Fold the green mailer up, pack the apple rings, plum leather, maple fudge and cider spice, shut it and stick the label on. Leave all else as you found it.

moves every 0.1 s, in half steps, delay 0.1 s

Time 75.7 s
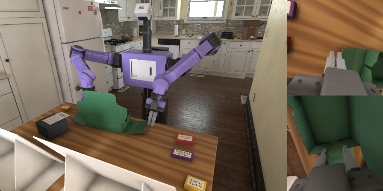C525 R422632486500600496469496405041e388558563 L507629450476593472406484531008e589539491

Le556594472
Le544592477
Le533584481
L498502496
hold
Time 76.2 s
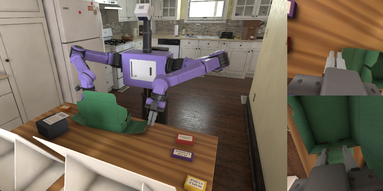C525 R422632486499600496469496405041e388558563 L507629450476593472406485530008e599557486

hold
hold
hold
L490530498500500506500
L482554499501500513500
L481566501500500515500e505536491
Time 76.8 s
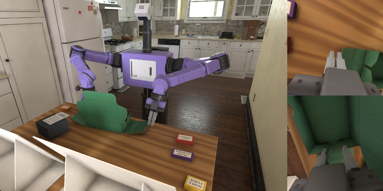C525 R422632486500600496469496405041e388558563 L507632450474592472406483531008e599559485

L483554501500500515500
L489538500
L490524498500500506500
L490510498
L488496498
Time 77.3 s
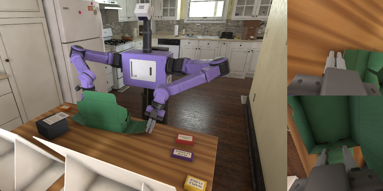C525 R422632486499600496469496405041e388558563 L504641450466590472408475530008e599564484

L486482502498498501500
L480472504496498502500
L470460506492498508500
L461452510488496514505
L455450512483492520500
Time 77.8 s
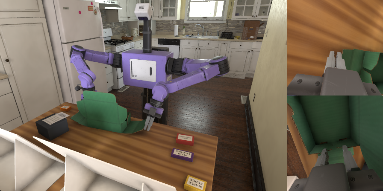C525 R422632486499600496469496405041e388558563 L501635451464587468409473530008e598561484

L452456516480490526521
L446464516478488529500
L441474519476488530520
L433484522475488528500e458512472
L427498527475488524516
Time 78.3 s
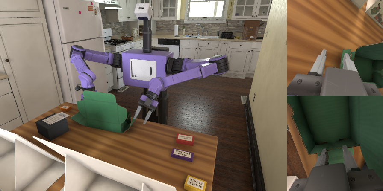C525 R422632486499600496469496405041e388558562 L490626455451572450413460528052e595561482

L424506526482490519500
L427514522488494512500
L434518519492498501500
L442518516493500490485
L452518514492500475500
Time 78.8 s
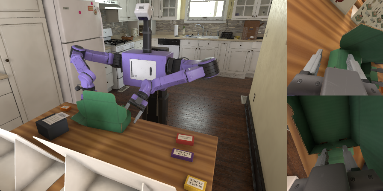C525 R422632486499600496469496405041e388558563 L475627461448559439415455528068e576562475

L461522510489500463476
L474526505487500458500
L485530500487500458500
L496534495487500458500
L500536496488500462496e435498506
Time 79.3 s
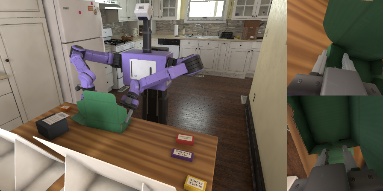C525 R422632486500600496469496405041e388558562 L468632463466565433406482531042e555556475

L504542494492500471500
L504544494497500482492
L506532493
L506518493500498496491
L512504493499490492500
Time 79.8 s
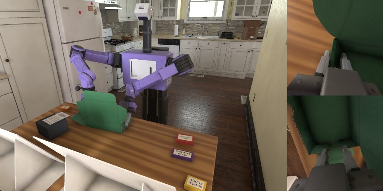C525 R422631486500600496469496405040e388558563 L470639463477567429405500531027e548558475

L514500492495482483500
L518500490494474476500
L518498490494474476500
L514500492495480483500
hold
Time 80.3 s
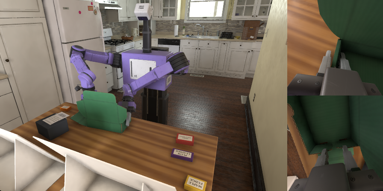C525 R422632486500600496469496405041e388558562 L473638462493566425402512519023e540555478

hold
L500502494499496498493
hold
hold
L501502493
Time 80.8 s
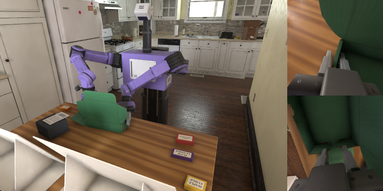C525 R422632486500600496470496405040e388558562 L473638462496565424402514517022e539555478

hold
hold
L501504493499496498500
L499512492502500504500e508510494
L497520493503506507504e521520487
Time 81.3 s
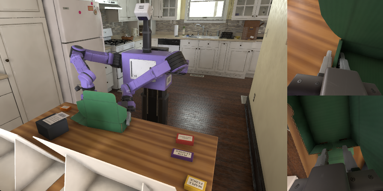C525 R422632486500600496470496405041e388558562 L473638462494566425403512519020e541555477

L493522494505512513500
L493526494505512513490
L493526494504510509493
L495526493504504505500
hold
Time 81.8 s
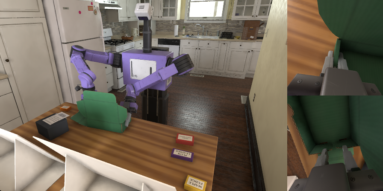C525 R422632486499600496470496405041e388558562 L471639463478566428405502531015e548558475

L499520492502496499495
hold
L499518492499496498500
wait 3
R486496502500518500500
R473474503497538499500
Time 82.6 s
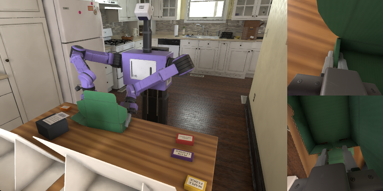C525 R422632487499600496469496405040e388558563 L471639463479567429405502530014e548558475

R460468502492566497500e490478537
R452478501487586495468e487484540
R446496501484600494500e487488540
R441506499483604492500e487488542
R429510502481604486500e482498551
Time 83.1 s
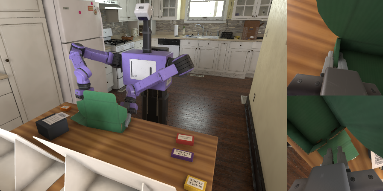C525 R413627488498599488421490439009e385554572 L471639463479567429405502530014e548558475

R414514502478600479500e475514563
R398516504474598470500e468532579
R390522503471592462500
R410544499470576460500
R441566495473556462500
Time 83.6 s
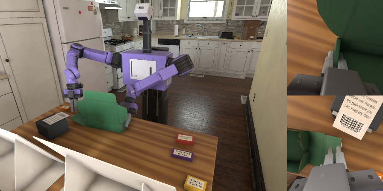C525 R392630489503595469401507513009e379561588 L471639463479567429405502530014e549558475

R475568493479530472500
R495550493489514483500
R504528494
R504514494499500498500
hold
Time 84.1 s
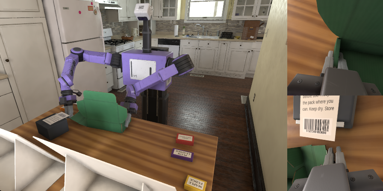C525 R388641489511589457408526530009e377566592 L471639463479567429405502530014e548558475

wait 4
R498502496
hold
R498502496
hold
hold
R508490492498500501500
R517476489496500500500
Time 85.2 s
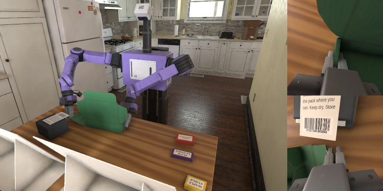C525 R388641488511589457408526530009e377566592 L471639463479567429405502530014e548558475

R528460484488502498500
R537454484483504496504
R542452482474508494500
R545456483468510492524e496518543
R550466481463512490500
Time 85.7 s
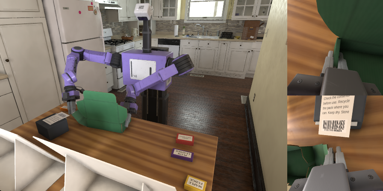C525 R395630486510583445410531530009e377566598 L471639463479567429405502530014e548558475

R555474481462512488540
R564486477464512491519
R572500476467512494520
R576510474475508498500
R570516475482506499500
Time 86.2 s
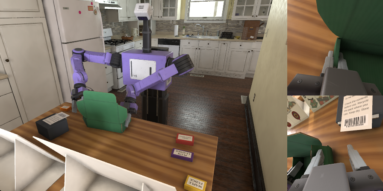C525 R409625482508563423415544528068e377569599 L471640463479567429405502530014e548558475

R562518478493502503500
R556518478500500511484
R546518481508500523500
R536522483512500534482
R521528487515500541500
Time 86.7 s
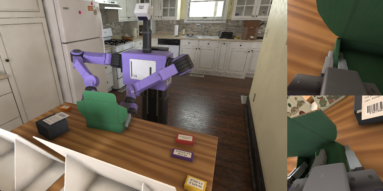C525 R422628478501561421412538528042e378568586 L471640463479567429405502530014e548558475

R508530492516500543500
R498534496515500541500
R495538498514500538496
R492544497510500528500
R490546498507500517491
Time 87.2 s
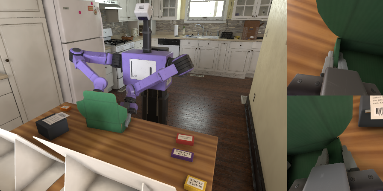C525 R424634478481566427405505530038e382564572 L471640463479567429405502530014e548558475

R488534498505502507500
R488520498503504503492
R485506500506510508500
R482504503506518515500
R478502505509526522500e521492456
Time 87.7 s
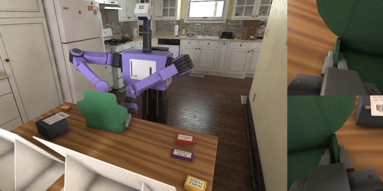C525 R422638478474566429406498533026e383564569 L472640462479567429405502530014e548558475

R477500503509528522500
R481502501508522518500
hold
hold
R492506497503504503492
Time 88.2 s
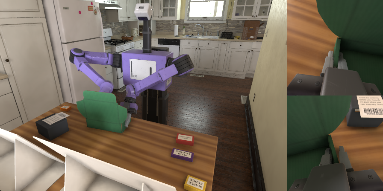C525 R420637480458565436411487544024e386563563 L471640462479567429405502530014e548558475

R492504497
hold
hold
R494506496501504502500
R495512493501500497500
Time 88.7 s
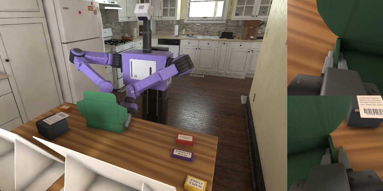C525 R420637480459565436411487543021e386563564 L471640462479567429405502530014e548558475

R499520492499494492504
R501526491497488488500
R502530490496486486490
R501530493497490488492
hold
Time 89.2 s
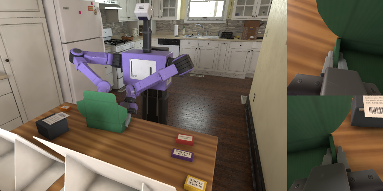C525 R421638479472566430406496533014e382565570 L471640462479567429405502530014e548558475

R498528494501502497500
hold
R496524495
hold
hold
hold
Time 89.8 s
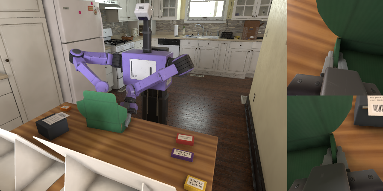C525 R421639479475566429405498532014e382566571 L471640462479567429405502530014e548558475

hold
R498504494500500500500 L498504494502500499500
hold
hold
L498504496
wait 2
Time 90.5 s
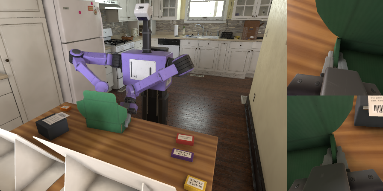C525 R421639478475566429405498531013e382566571 L471640462479567429405502530014e549558475

R499500498500500500500 L499500498500500500500
hold
hold
hold
hold
R501502502500500500531 L501500502500500500531
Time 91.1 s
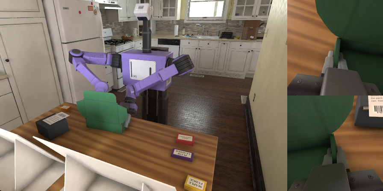C525 R421639478476566429405499531013e382566571 L471640462479567429405502530014e549558475

hold
R500502500 L500502500
hold
R500498500501502502500 L500498500
R498488501503504501500 L502486499498496501500
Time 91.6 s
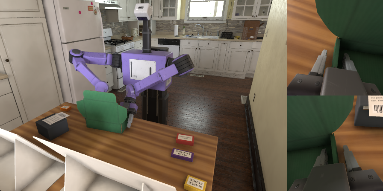C525 R421639478475566429405498531044e382566571 L471639462479568429405502531045e549558475

R498472501503504501500 L502468499
R500442500 L502440499
R497420503503500501500 L504418498499502498500e535460511
R484420513508488503500 L519418494503510492500e564466508
R469440528516474506500 L539436485507522486500
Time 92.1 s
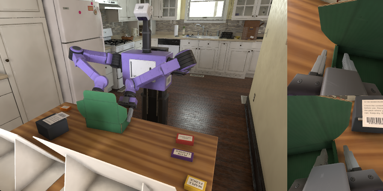C525 R420626479475568431405496531044e382559576 L472626461479568429405503531045e555551477

R451472543524460510500 L564470477511536480500
R438500554530450514500 L579498471513546475500
R432516559532444515500e484536600 L591514468514550472500
R431520562534442514505e489540587 L593518467516552471510
R429522563534442514500e495538570 L593518467516552471500e626550536
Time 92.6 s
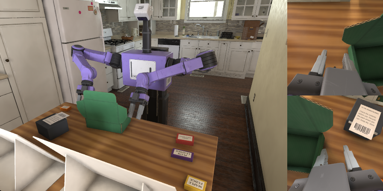C525 R406625491492580441402485492049e378563599 L490624455472579446423515562046e585555480

R428522565535442516506e498532553 L593518467515552470518e608548539
R425522564535442516500e499526539 L597520468515552470500e591548542
R424522567537442517506 L597518468515554470510
R422522568537442517500 L599518467515554470500
R422520568537442517500 L597516468515552470500
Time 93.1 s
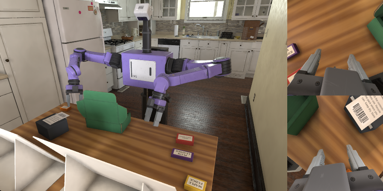C525 R389629506504593464419482445061e378569608 L512628448473591469459518589074e606565489

R420520568535442516500 L599516467515552470500
R420520568535442516500 L599516467515552470500
R419520569537444517500 L601516466515554470500
R423516563535446516500 L601516466515554470500
R440512547527460512500 L603516465516552467500
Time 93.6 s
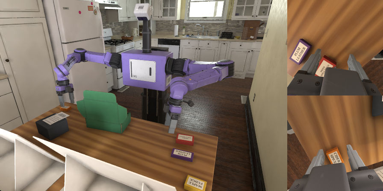C525 R372633521503600491453494412061e378569608 L534632441485598490502511599074e612569493

R461508532517474510500 L597514468515550470500e496502495
R483504516509488505500 L574508475511538476500e496502495
L548504484506524484500e496504495
R498500501
L507500497500504496500
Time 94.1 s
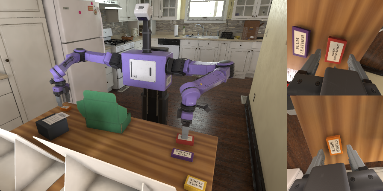C525 R367634525501600499464499407061e378569608 L550634436499600500529500596074e611570493

hold
hold
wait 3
R502498504 L501498502
R502496504 L502498504
hold
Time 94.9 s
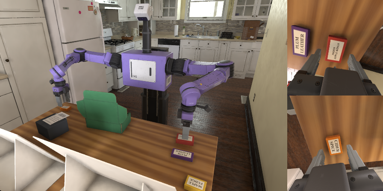C525 R367634525500600499464499407061e378569608 L550634436500600500529500596074e611570493

R501498502
hold
hold
L500518500
L500538500
L500552500
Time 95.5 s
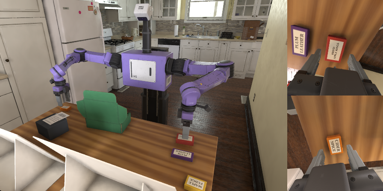C525 R367634525500600499463499407061e378569608 L550635436500600500529500596074e611570493

L500550500
L500538500
L500522500
hold
hold
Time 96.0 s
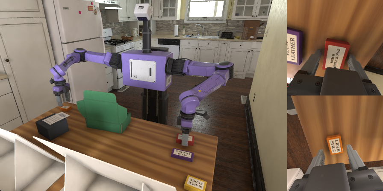C525 R367634525500600499463499407061e378569608 L550644436500600500529500596074e610572492

hold
L500500500500500500477
hold
hold
hold
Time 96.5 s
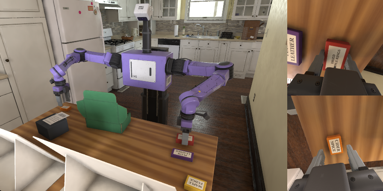C525 R367634525500600499463499407061e378569608 L550644436500600500529500596054e610572492

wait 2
L461490521500480500500
L422478542500460500500
L392468557500446500500
L386466559500444500500e447458466
L388466558500444500500e439460465
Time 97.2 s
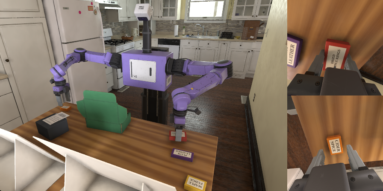C525 R367634525500600499463499407061e378569608 L536640443500600500505500600054e603565487

L390468558501444502500
L390468558501444502500
L388468558501442502500
L387466557501442502500e407446481
L386464555501444502500e403448487
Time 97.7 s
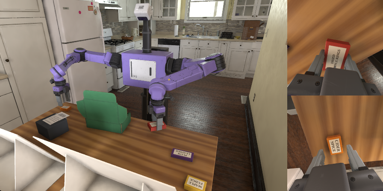C525 R367634525500600499463499407061e378569608 L511633456501600500462500592054e585553480

L386462548501444502500e395450492
L385460542501444502500e390450501
L383458537501442502500e387454509
L380458535501444502500e388460517
L380458534501444502500e386466524
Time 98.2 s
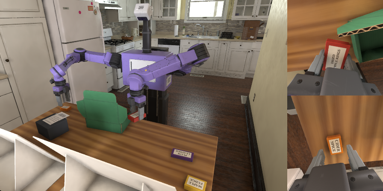C525 R367634525500600499463499407061e378569608 L484624466501600500425500566054e560542481

L384464534498444501500e389474530
L397492528498450501500
L415524525499460503500
L447540514501476502500
L477536503
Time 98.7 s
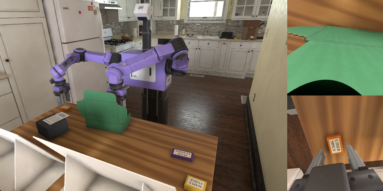C525 R367634525500600499463499407061e378569608 L461622473501600500406501533054e538541486

L497522497
L501510497
hold
hold
hold
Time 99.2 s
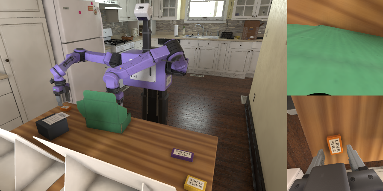C525 R367634525500600499463499407061e378569608 L459626473501600500405500531054e536542486

L499530498
L499560498501498502500e490528487
L499582498e484540483
L499580498e483540485
L499560498e485530491
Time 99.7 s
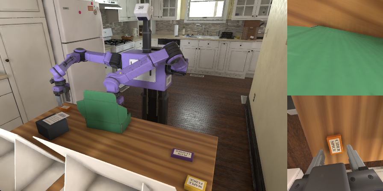C525 R367634525500600499463499407061e378569608 L459637473500600501405500530054e534548483

L500536500e491518495
hold
hold
hold
L500502500
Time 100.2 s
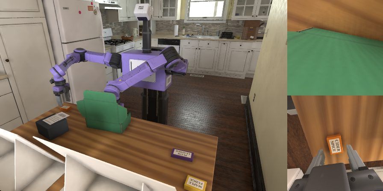C525 R367634525500600499463499407061e378569608 L459643473500600500405500530054e533550483

hold
L500502500500500500509
hold
hold
hold
L500492500
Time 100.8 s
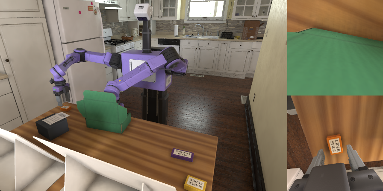C525 R367634525500600499463499407061e378569608 L459644473500600500405500530063e533550483

L500456500
L502414499e523460512
L516390496498504501500e538450512
R501500502501500502500 L534394492500510500500e553454508
L567432483499528498500e575472492
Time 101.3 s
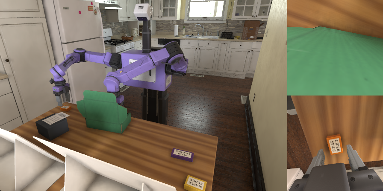C525 R367634525500600499463499407061e378569608 L461627472500600500405500533063e539542485

R502500499 L593472474501544497500e595494479
L611504466500554500500e610512473
L618516465500554500500e614520478
L620520465500554500500e615528484
L619522463501554497500e613536489
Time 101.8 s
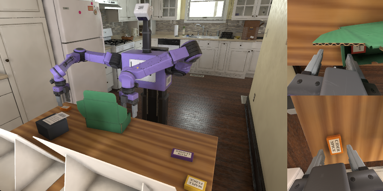C525 R367634525500600500464500407061e378569608 L485625466499600500424500565063e564543480

L612522452501556497500e606542494
L606520438499556498500e595548499
L595518423499554498500e579548501
L586518411499554498500e562548502
L581516405499554498500e546544500
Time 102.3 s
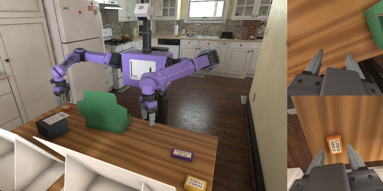C525 R367634525500600500463499407061e378569608 L508629451499600500459500591063e584554480

L581516403499554498500e535538500
L580514401499552498500e528538499
L578514402499552498500
L579514404499552498500
L579514404499554498500
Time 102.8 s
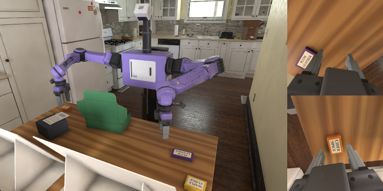C525 R367634525500600500463499407061e378569608 L526632429500600501500499600063e591562480

L579514404498554501500
L574512408498550501500
L557510428497538499500e492524492
L534506453497524499500
L517504478499512498500
